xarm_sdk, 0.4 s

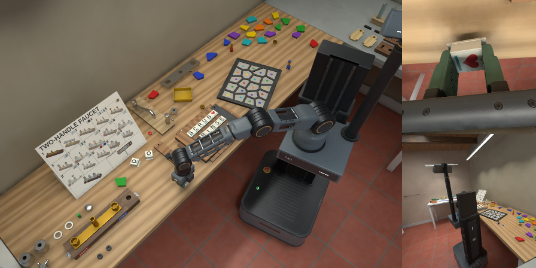R 528 -414 50, 1 0 -100, -99 14 -1, 33. Base. Camera 1100 3 1419, -50 -28 -82, -48 88 -1
arm.set_servo_cartesian([528.4, -414.4, 50.5, -179.7, 0.0, -98.2])
arm.set_gripper_position(298)
base.move(0.0, 0.0, 0.0)

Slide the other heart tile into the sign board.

arm.set_servo_cartesian([435.4, -415.5, 96.8, -179.6, 0.3, -79.1])
arm.set_gripper_position(200)
